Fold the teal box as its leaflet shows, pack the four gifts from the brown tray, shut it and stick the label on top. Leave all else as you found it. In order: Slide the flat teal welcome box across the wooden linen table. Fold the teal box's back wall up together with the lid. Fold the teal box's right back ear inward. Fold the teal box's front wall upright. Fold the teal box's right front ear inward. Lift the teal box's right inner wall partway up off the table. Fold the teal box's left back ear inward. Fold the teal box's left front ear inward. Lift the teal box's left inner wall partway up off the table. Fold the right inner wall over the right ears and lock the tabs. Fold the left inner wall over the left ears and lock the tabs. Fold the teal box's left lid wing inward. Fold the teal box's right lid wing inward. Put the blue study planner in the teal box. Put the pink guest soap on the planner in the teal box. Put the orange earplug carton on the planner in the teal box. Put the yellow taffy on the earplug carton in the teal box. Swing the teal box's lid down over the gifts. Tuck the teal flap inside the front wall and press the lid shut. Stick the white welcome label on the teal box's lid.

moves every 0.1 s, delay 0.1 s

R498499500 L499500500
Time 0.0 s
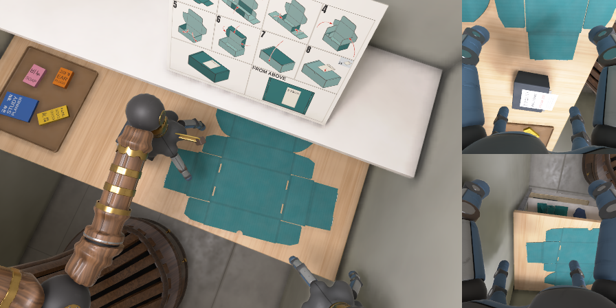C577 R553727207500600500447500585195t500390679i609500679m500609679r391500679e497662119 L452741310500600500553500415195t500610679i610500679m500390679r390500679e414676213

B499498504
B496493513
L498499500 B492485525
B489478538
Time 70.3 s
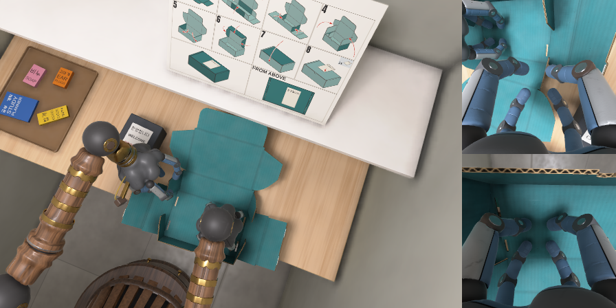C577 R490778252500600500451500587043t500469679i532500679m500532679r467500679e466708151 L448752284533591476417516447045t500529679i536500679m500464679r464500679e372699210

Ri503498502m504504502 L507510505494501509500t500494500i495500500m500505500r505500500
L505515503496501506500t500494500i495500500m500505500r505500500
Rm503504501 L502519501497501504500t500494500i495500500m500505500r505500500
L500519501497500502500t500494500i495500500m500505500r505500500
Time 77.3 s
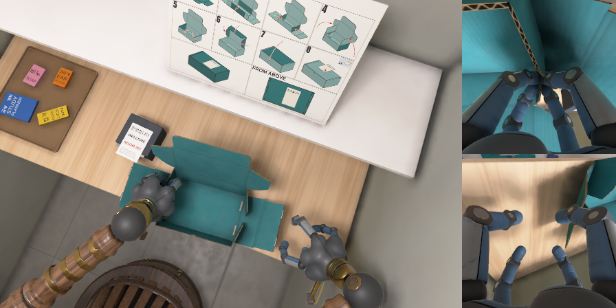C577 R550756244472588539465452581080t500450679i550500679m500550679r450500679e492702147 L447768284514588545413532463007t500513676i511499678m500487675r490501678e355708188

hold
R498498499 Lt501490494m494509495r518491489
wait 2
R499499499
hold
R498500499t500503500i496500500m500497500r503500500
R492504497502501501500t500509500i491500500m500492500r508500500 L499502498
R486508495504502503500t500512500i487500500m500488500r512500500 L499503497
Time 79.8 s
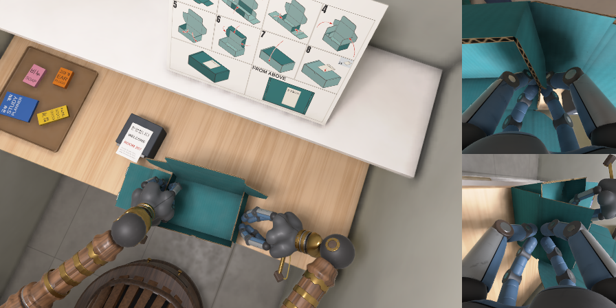C577 R510758254425562524476441577016t500482679i518500679m500518679r481500679e496698158 L446771281514588546413533464006t500513676i511499678m500487674r490500678e352708186

Lt501490493m492508495r517490489
R495501501500500499500m500501500
R497501500
Ri503501502
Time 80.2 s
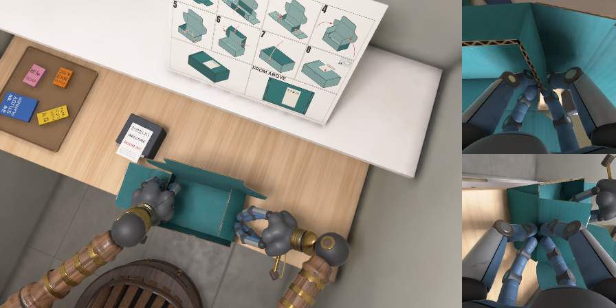C577 R507759255424561524476441577016t500482679i518500678m500518678r481500679e495698159 L446771281514588546413533463006t500513676i511499678m500487674r490500678e353708186

R496501500500500499500
R492502501499501495500 L499505499
R489504501498501492500 L499504499
R491506500498501492500 L499503499
R494509500498501494500i503498502
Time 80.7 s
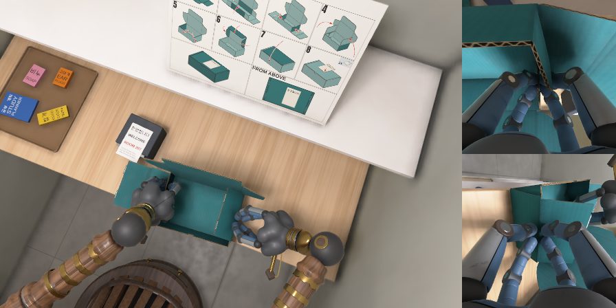C577 R506760255429566523473444578017t500482679i518502678m500518678r481500679e492700157 L446771281514588546413533463006t500512675i511498678m499487674r489501678e353708186

R495511500499500496500 L500502499
R496512500499500497500i503495502
R495511500i502494502
L500502499
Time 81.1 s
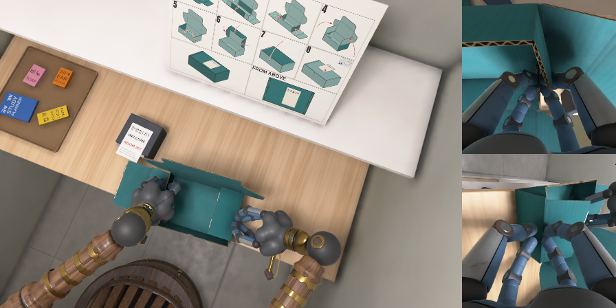C577 R506761254431569522471446579017t500482679i521507679m502519679r481500679e491700157 L446771281514588546413533463006t500512675i511498679m499487674r489501678e353708186

R494509500m497499500
Ri499492501m497499501
Ri498491501m496499501
R493508500i497490501
R493504500500500500500i497489500m495499500e499501497 L500504500
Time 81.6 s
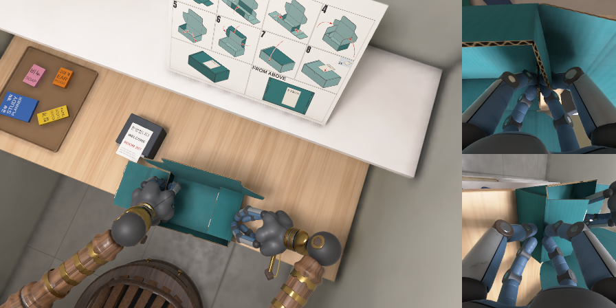C577 R506761254431569523471445579018t500482679i521507680m503519679r481500679e491700157 L446771281514588546413533463006t500512675i511498679m499487674r489501678e353708186

R493501500501500503500i497488500m495499500e501500498 L500505500
R493498501502501505500i498488500e501499500
R492496501502501505500i500487500m498501501 Lm493507496
R492500501500500499500m501501500
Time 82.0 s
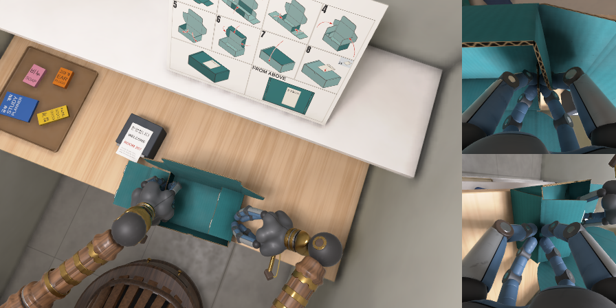C577 R505760255428566524474443578016t500482679i517502679m498517679r481500679e492700156 L446771281514588546413533463006t500512675i511498678m499487674r489501678e353708186

R492504501498500494500i503494501m502501500
R492508500498500493500i503495501m503501500
R493511500499500494500i503496501r500501500
R495513499499500495500i503495502
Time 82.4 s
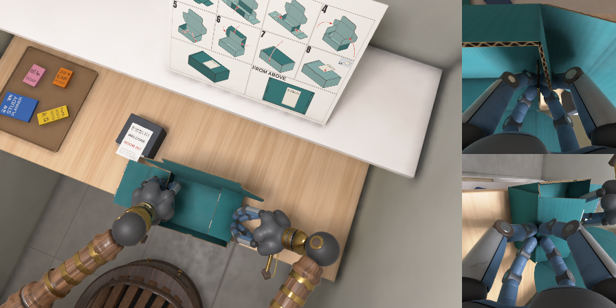C577 R504760255430567524473444579017t500482679i516497678m499518679r482499679e490700156 L446771281514588546413533463006t500512675i511498679m499487674r489501678e353708186

R495514499i503495502
hold
Ri501492502m498497499
Rm497495499
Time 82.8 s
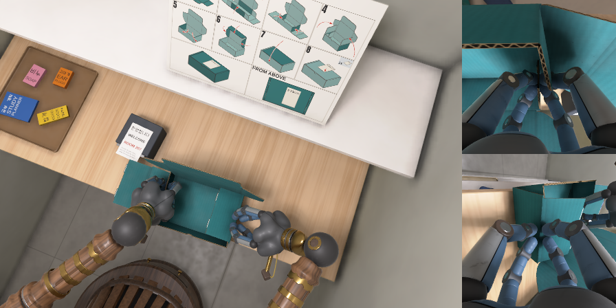C577 R505760255432569524472445579020t500482679i519501678m502521680r482500679e490700155 L446771281514588546413533463006t500512675i511498678m499487674r489500678e353708187

hold
Ri499490502m496494498
hold
Ri499490501m495493497
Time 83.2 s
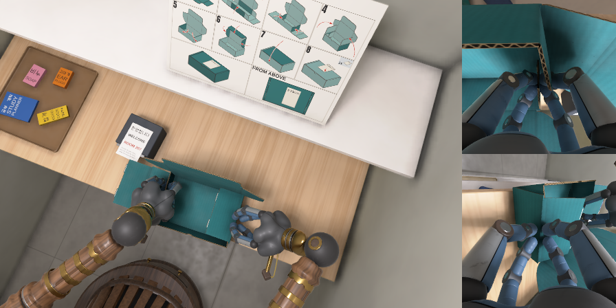C577 R505760255432569524472445578020t500482679i520502679m502521680r482500679e491700156 L446771281514588546413533463006t500512675i511498678m499487674r489500678e353708187

Rm495493497 Li485511490m494507497
Ri499489501m495493497 L499504499
L499502500
Rm496493497 L500499501
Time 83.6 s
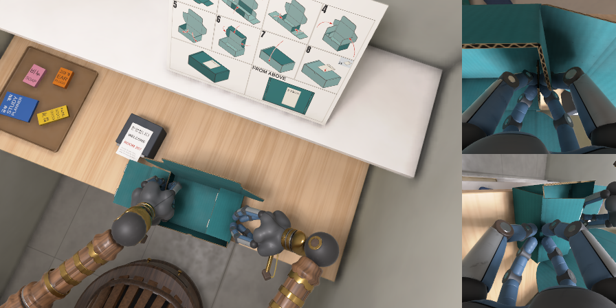C577 R505760254431569523472445579018t500482679i519502679m501519679r482500679e491700156 L446771281514588546413533463006t500512675i511498678m499487674r489500678e353708187

R492512501499501497500i499488501m498495498 L501497502
L501495503
Ri499487501 L501494503
L500494502
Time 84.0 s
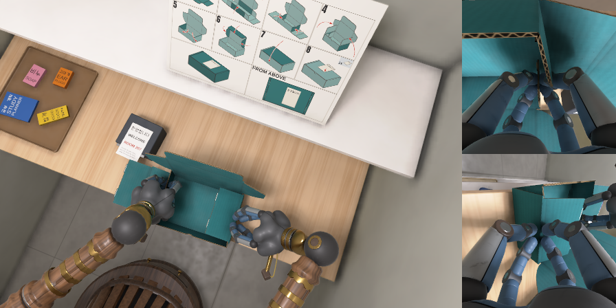C577 R504760255431569523472446579017t500482679i519502679m500519679r482500679e491700156 L446770282514588545413533463006t500512675i511498678m499486675r489500679e354708187

Rm497495497 L500496501m495508495
Ri498486500
Rm496495497
Ri498485500
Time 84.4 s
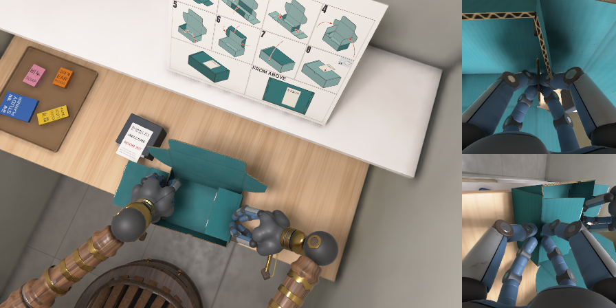C577 R504760255431569523472446579018t500482679i519502679m501519679r482500679e490700156 L446769283513589545413532463006t500512675i510498678m499486675r489501679e355708188

Rm496494497 Lt500494497i489507494m496506497r513496493
Ri498484500 L500497499t500498499i497502498m499502499r504498498
L500496498t500501500i501500500m500499500r499500500
R494512500i498484499 L500494498i501500500m500499500r499499500
Ri498483499m496494496 L499488497t500501499i501501499m500498499r498499499
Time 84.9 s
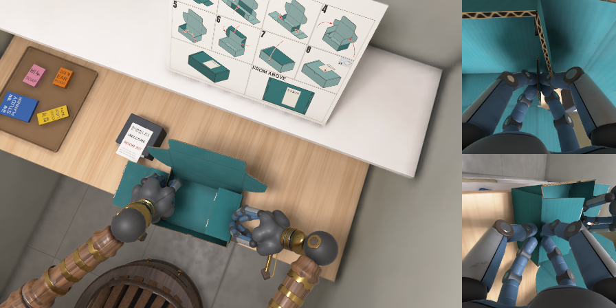C577 R504760255431569523472446579018t500482679i519502679m500519679r482500679e490700156 L446768283514589544413532463009t500514676i512497679m499485676r487502680e355708188

L498476495t500502499i502501499m500498499r498499499
Ri497483499 L497468494t500508501i508501499m500492501r492499499
Ri497482499 L498468494497501497500t500515502i519502499m500485502r481499499
Rm496493497 L499476494493503493500t500520503i522502501m501480503r478499500
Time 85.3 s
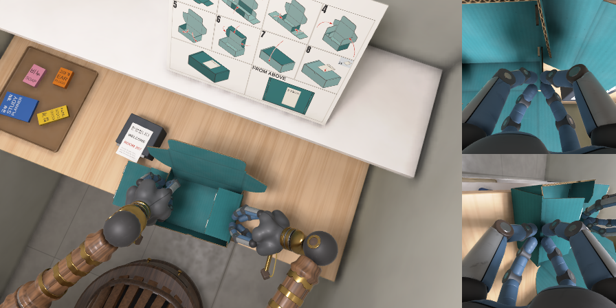C577 R504761255431569523472446579018t500482679i519502679m500519679r482500679e490700156 L446757280515588544413533463019t500519676i517498678m499480676r483501678e354708187

L499486495490504491500t500521502i522502501m501478502r479499500
Ri497481500 L500493496488504489500t500520501i519501501m501478502r481500501
L501495497487504488500t500519501i518500501m500479501r482500501
L501496497487505487500t500515501i516500501m500483501r484500501
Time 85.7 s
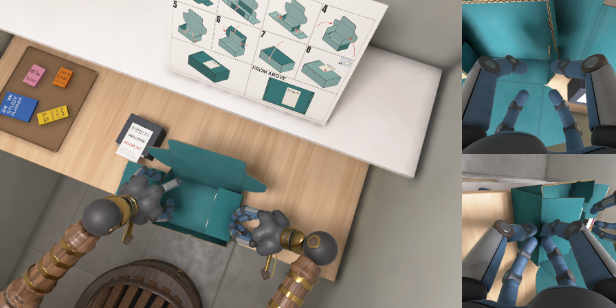C577 R504760255431569523472446579017t500482679i519502679m500519679r482500679e490700156 L447751278530591530416540462071t500545678i542500678m500454678r457500678e352708187

Ri497480499m496493496 L501496497487505487500t500508500i511500500m500491500r490500500
L500496497487504487500m500498500
L501496497487504487500m500501500
Ri496480499m496493497 L501496497488505487500
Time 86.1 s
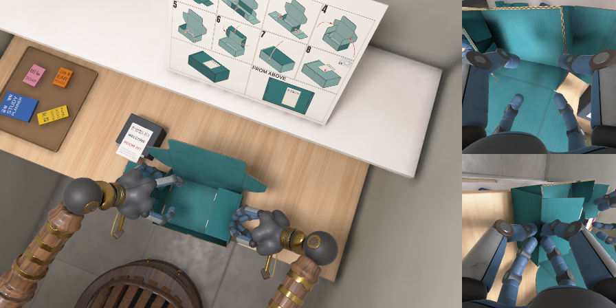C577 R504760255431569523472446579013t500482679i519502679m498515677r482500679e491700156 L448749275549587510422548459093t500556679i555500679m500443679r445500679e350708189

Ri496479498m502503502 L501496497488505487500
Rm503505503 L500497497488504487500
Ri495478497m503506503 L499499499488503487500
L497501502488503487500
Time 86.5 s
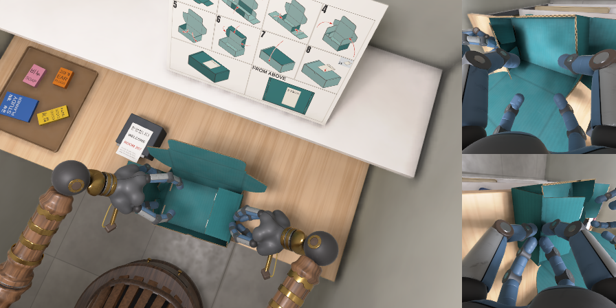C577 R504760255431569523472446579014t500482679i520502680m499516678r482500679e491700156 L450748273565576492430555455092t500556679i556500679m500444679r445500679e350708191

Ri494478497m501502501 L497502503488502486500
Rm501502501 L496503504488501486500
Ri494477497 L496504503489501487500
L497503503491501489500
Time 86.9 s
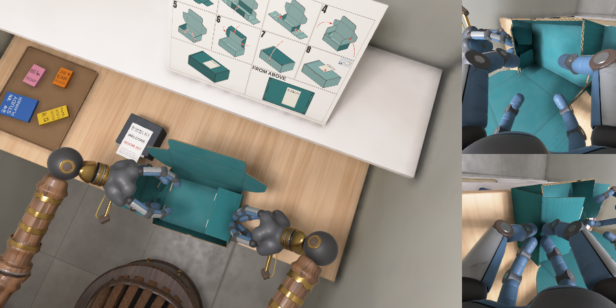C577 R504760255431569523472446579016t500482679i520502679m500517679r482500679e490700156 L449748274578558478441560446092t500556679i556500679m500444679r444500679e351707194

L499501502495501494500
Ri493477496
Ri493476496m500502500 L499500499500500500500
L499500499
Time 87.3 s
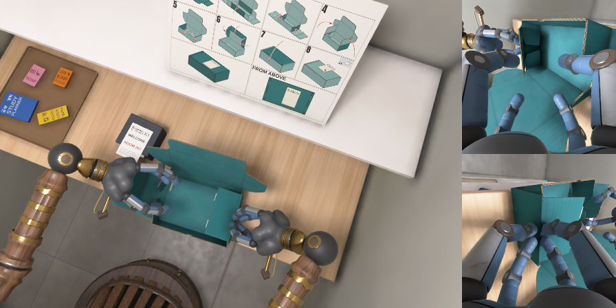C577 R504760255431569523472446579016t500482679i520501679m500518679r482500679e490700156 L449748275582550474445561443092t500556679i556500679m500444679r444500679e352707197

Rm500501500 L499501500t500497500i497500500m500503500r503500500
Rm500499500 L497506500500499500500t500492500i491500500m500509500r509500500
L496511500t500489500i488500500m500512500r512500500
Ri492475495 L498512499500499501500t500489500i488500500m500512500r512500500
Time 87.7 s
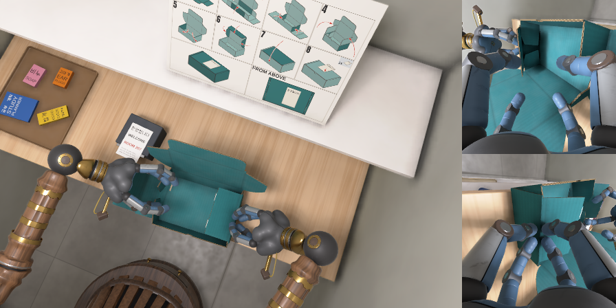C577 R504760255431569523472446579017t500482679i519501679m500519679r482500679e490700156 L448750275583550475445561443082t500550679i551500679m500449679r450500679e351707196

L502511499501500502500t500489500i488500500m500512500r512500500
L503510498501500502500t500498500i499500500m500502500r501500500
L503509498500500502500t500493498i489500496m500511496r509502497
L502508498t500484494i477500490m500524490r520503491
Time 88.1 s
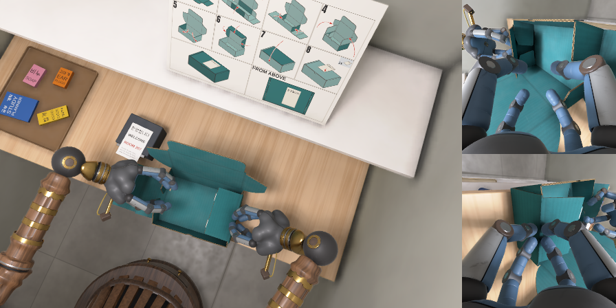C577 R504760255431569523472446579017t500482679i519501679m500518679r482500679e490700156 L449754274582552476444561443061t500541679i541500679m500460679r465496677e351707196

Ri492475495 L502506499t500475489i465500483m500535483r529504485
L501503499t500480491i472500486m500528486r524504487
L500500499500500500500t500490496i486500494m500514494r513501494
L500500499t500517510i523500513m500476513r476499513
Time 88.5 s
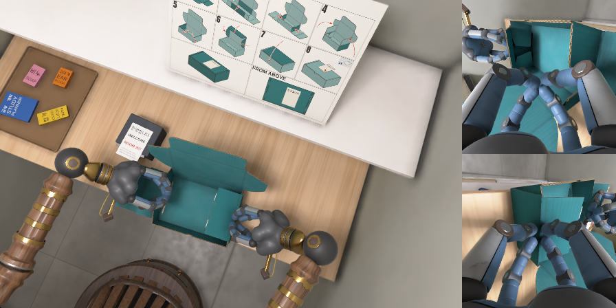C577 R504760255431569523472446579017t500482679i519501679m500518679r482500679e490700156 L449756274581553475444560443007t500516668i510501665m500490665r490501665e352707197

Ri492474495
hold
Li509499504r488501505
Ri491474494 Lr490501504
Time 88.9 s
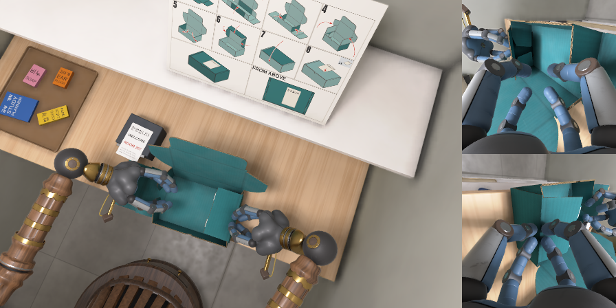C577 R504760255431569523472446579017t500482679i519501679m500518679r482500679e490700156 L449755274581553476444560443047t500533679i532501678m500467678r472499676e352707196

Lr489501504
L497500501t500506500i505500500m500495500r484501503
L491495503499500499500t500511500i510500500m500490500r476501502
L487490505t500512500i513500500m500488500r472502501
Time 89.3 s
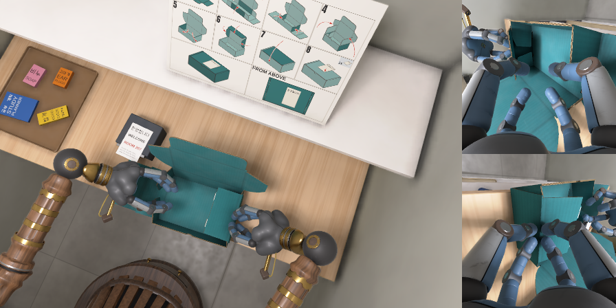C577 R504760255431569523472446579017t500482679i519501679m500518679r482500679e490700156 L449755274581553476443560444051t500535679i535500679m500464679r469499678e351707196

Ri491473494 L489488504499500498500t500508500r473502501
L493489503499501498500r478503501
Ri490473494 L496490502499501498500r492501500
L498492501r503500500
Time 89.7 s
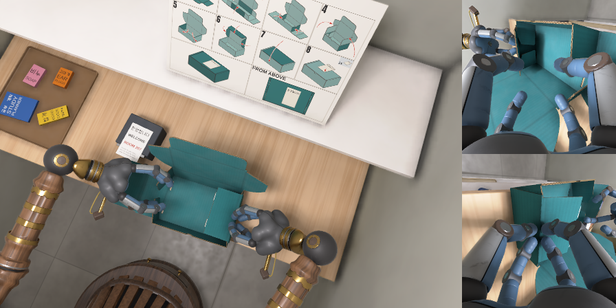C577 R504760255431569523472446579017t500482679i519500679m500518679r482500679e490700156 L445750275582551475445561443075t500547679i548500679m500453679r439501679e350707196

Ri490473493 L499496500499500499500r512499500
Lr512499500
Lr509499500
Ri490473493
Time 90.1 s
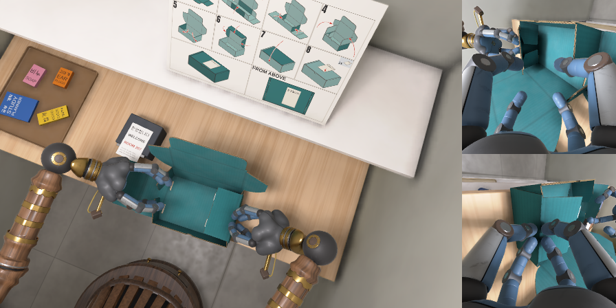C577 R503760255431569523472446579017t500482679i519500679m500518679r482500679e490700156 L445748276583550475445561443075t500548679i548500679m500453679r449500679e350707196

hold
Ri490473493 L500501499
L505506498
L509510497
L509509499501500501500e507499501
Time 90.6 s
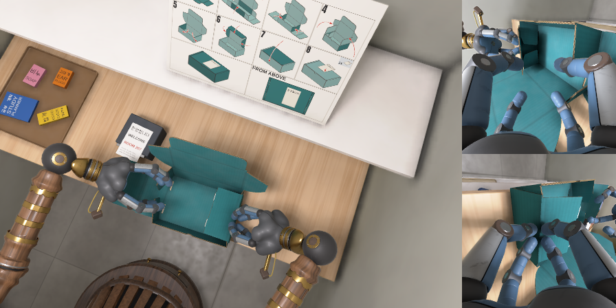C577 R503760255431569523472446579017t500482679i519500679m500518679r482500679e490700156 L445750275583550474445561443075t500548679i548500679m500453679r452500679e350707196

Ri489473493 L506507500
L505506500501500501500
L504507499501500501500
L504507497499500502500r495503501
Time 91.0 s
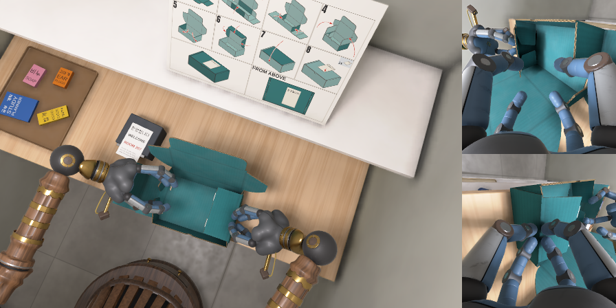C577 R503760255431569523472446579017t500482679i519500679m500518679r482500679e490700156 L448752275582551475445561444075t500548679i548500679m500453679r456498678e352707196

L503507495497500502500r493505501
L502507494497500502500r491506502
Ri490473492 L502507494496500502500r489507502
L501507496r487508503
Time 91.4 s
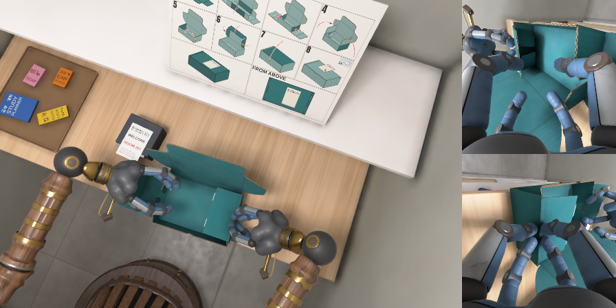C577 R503761255431569523472446579017t500482679i518500679m500518679r482500679e490700156 L450754274581553475443560443074t500547679i548500679m500453679r460496677e353707196

Lr485508503
Lt500501500r483509503
Ri491475494 Lr482509503
Lr480508503
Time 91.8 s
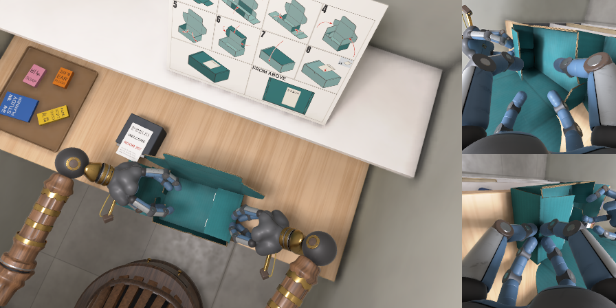C577 R503761255432569523472446579017t500482679i517499678m500518679r482500679e490700156 L450754273580554474442558443075t500547679i548500679m500453679r460498677e353707196

Lt500501501r479507504
Ri492475494 Lr477507504
Ri492475495 L500506500499500499500t500501500r476507504
Ri492476495 L502508500500500499500r475507504
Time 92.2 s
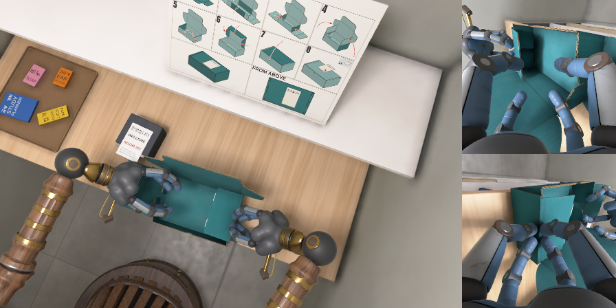C577 R503761255432569523472446579017t500482679i517499678m500518679r482500679e490700156 L450754273580554475442558443076t500548679i548500679m500453679r459500678e353707196

L502509500500501498500r474506503
Ri493476495 L502510501501501498500r473505503
L502511501t500501500r472504503
Rr500500501 Lr473505503
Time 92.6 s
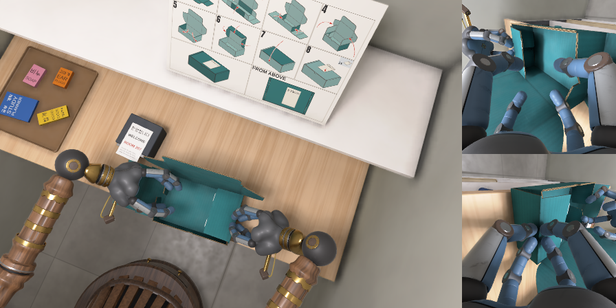C577 R503761255432569523472446579017t500482679i517499678m500518679r482500679e490700156 L451755273581555477443561445074t500547678i548500679m500453679r457501678e352707195

Lt500502501r472506503
Ri494477496 Lt500503501r472508503
hold
Ri494478496 Lt500503501
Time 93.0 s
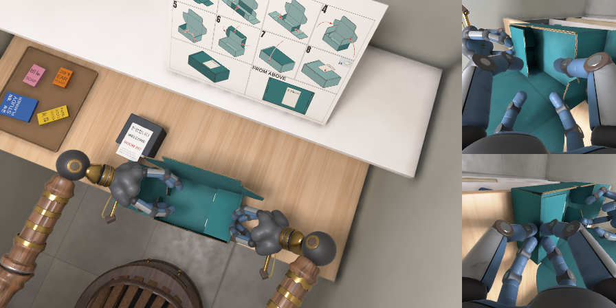C577 R503761255432569523472446579017t500482679i517499678m500518679r482499679e490701156 L451755274581555477443562446074t500546678i548500679m500453679r453497678e353707195

Ri495478496r499501500 Lt500503501r474511503
Lt500503501
Lt500503501r476512503
Ri496478496 L499507498r476513503
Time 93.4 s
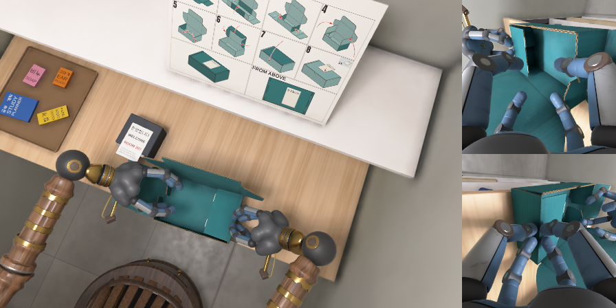C577 R503761255432569523472446579017t500482679i517499678m500518679r482499679e490701156 L451754274581555478443562446075t500547679i548500679m500453679r451497679e352707195

Ri496479497 L499502498
Ri496479497r500502500 L502496496498500501500r478513502
Ri496479497 L506490493499500504500t500499500
L509489492500501505500t500498499r486508500
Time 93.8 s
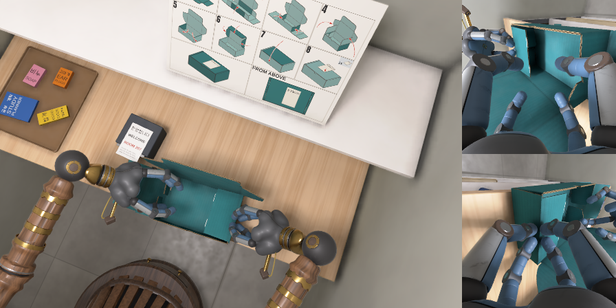C577 R504761255432569523472446579017t500482679i518499678m500518679r482500679e490701156 L452752273580556478442561446078t500550680i548500679m500453679r440504681e352707195

L509490493501501505500r496506499
Ri496480497 L507493495501500503500r505504499
L503497497r517492499
L500499499500500500500r519489498
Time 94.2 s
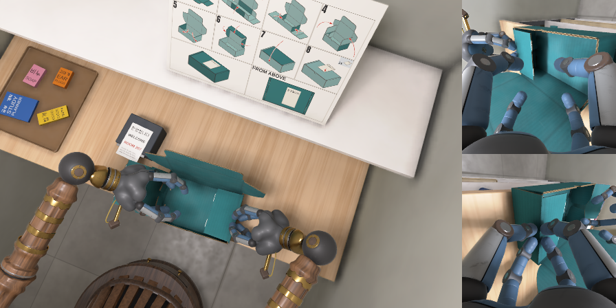C577 R504761255432569523472446579017t500482679i518499678m500518679r482501679e490701156 L456749270576562479438558447075t500548679i548500679m500453679r434512681e353707194

Ri496480498 Lr515490498
Rr499500500
Ri496481498
hold
Rr500499500 L498500500
hold
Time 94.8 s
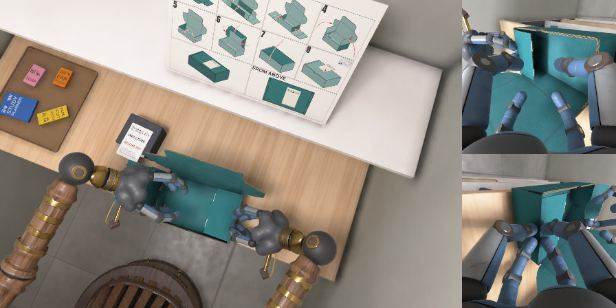C577 R504761255432569523472446579017t500482679i518499678m500518679r481501679e490701156 L456749270576562479438558447075t500548679i548500679m500453679r451501679e353707194

hold
Ri497482498
Ri497482499
L500501499t500498500i497500500m500502500r503499500
L504503497502500503500t500492500i491500500m500508500r508499500
L509505495503500506500t500488500i488500500m500511500r512500500
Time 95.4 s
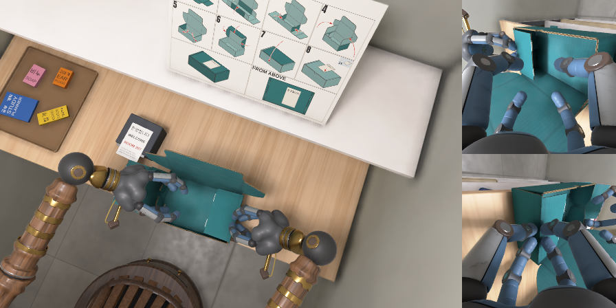C577 R504761255432569523472446579017t500482679i518499679m500518679r481500679e490701156 L455749270576562479438558447075t500547679i548500679m500453679r452500679e352707194

Ri497483499 L512505493504499507500t500488500i487500500m500512500r512500500
L513506493505499508500t500488500i487500500m500512500r512500500
L514507493504499507500t500488500i487500500m500512500r513500500
Ri498483498 L514507494503500506500t500488500i487500500m500512500r513500500
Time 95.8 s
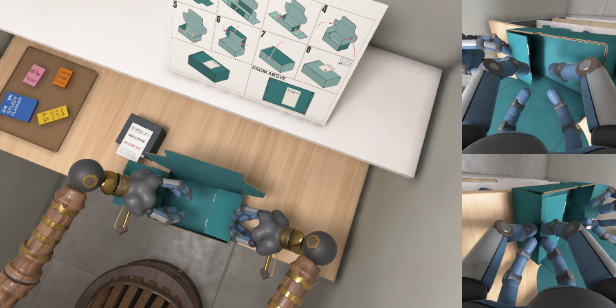C577 R504761255432569523472446579017t500482679i518499679m500518679r481500679e490701156 L459752268570569482433555450051t500535679i535500679m500464679r464500679e354707193

L514508494502500505500t500489500m500512500r513500500
L514507494502500504500t500495500i493500499m500506500r506500499
L514507494502499503500t500496500i495500499m500506499r505500499
L514507495501499503500t500496498i493500497m500506497r506500497
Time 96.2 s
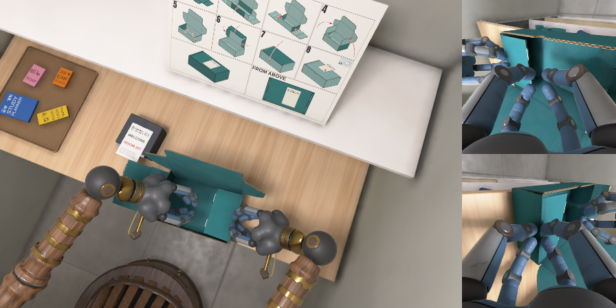C577 R504761255432569523472446579017t500482679i518499679m500518679r481500679e490701156 L466755266564576485429551451023t500520679i522500680m500478679r478500680e357707194

L514508495t500499500i499500500m500503500r502500500
Ri498483499 L514508495500500501500
L515510494m500499501
L516511494499500499500
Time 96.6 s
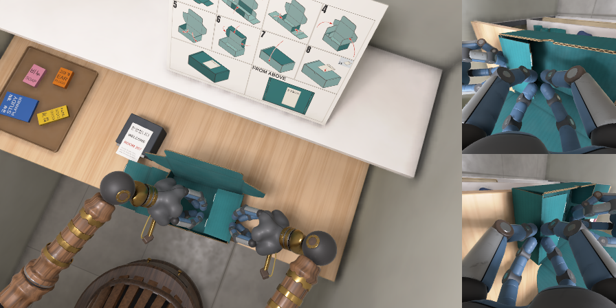C577 R504761255432569523472446579017t500482679i518499678m500518679r481500679e490701156 L472759264561578486427549452015t500518678i517500678m500482678r482500678e361706195

Ri497484500 L516512494
L515513494499500498500
L512516493
L510521492
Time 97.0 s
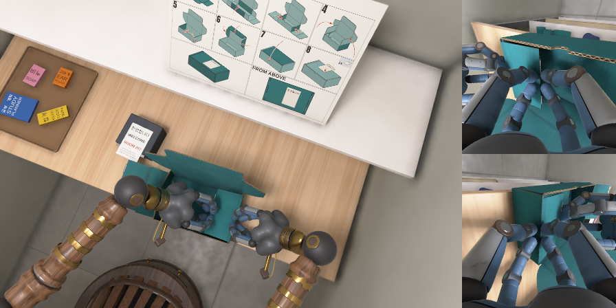C577 R504761255432569523472446579017t500482679i518500679m500518679r481500679e490701156 L480764261562577485428549451017t500519679i516500677m500482679r482500679e364705197

R496508500501500501500i499484499 L512519490
R497506499502500504500 L512515489t500498499i505501503
R497505498503500506500i499485499 L512511491t500498499
R498503498503500506500i499486499 L512508493
